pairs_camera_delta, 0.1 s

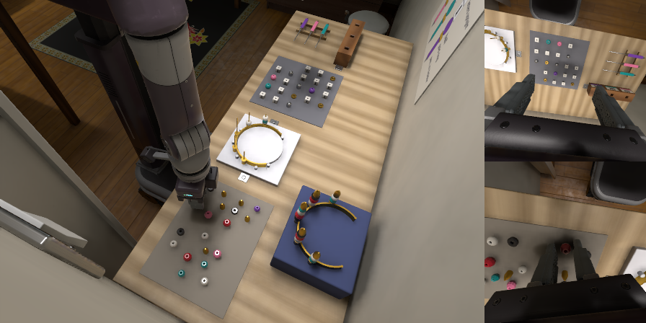R -97 79 653, -3 54 84, 11 -84 54, 28. L 148 -410 668, -3 54 84, 45 -75 50, 94. Base. Camera 1398, 3 -54 -84

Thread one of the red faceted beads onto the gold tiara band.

R: position x=-1 y=+3 z=+5 rotation rx=-0.2 ry=+0.1 rz=+0.0 | L: position x=+0 y=+0 z=+0 | base forward=+0 left=+0 turn_left=+0.0
